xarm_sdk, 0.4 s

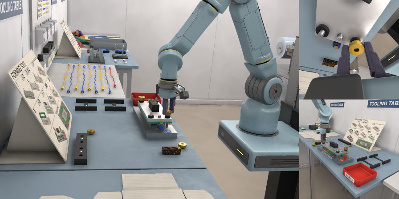R 458 61 90, 0 0 -100, -80 -60 0, 26. Base. Camera 748 1255 480, -18 -94 -27, -98 17 7
arm.set_servo_cartesian([458.0, 60.7, 89.9, 179.9, 0.2, -52.9])
arm.set_gripper_position(312)
base.move(0.0, 0.0, 0.0)

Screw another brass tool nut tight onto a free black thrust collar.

arm.set_servo_cartesian([461.4, 49.6, 88.8, 179.9, 0.2, -104.8])
arm.set_gripper_position(0)
base.move(0.0, -0.2, 0.0)
